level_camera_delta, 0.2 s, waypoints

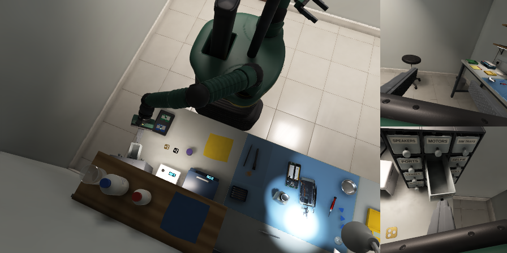R -290 1151 324, -34 79 -51, -94 -28 19, 0. L 722 960 996, 74 19 -64, -65 -2 -76, 110. Base. Camera 2083, -1 95 33, 100 1 0

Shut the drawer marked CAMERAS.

R500502499500500500501 L500500500 B500500500
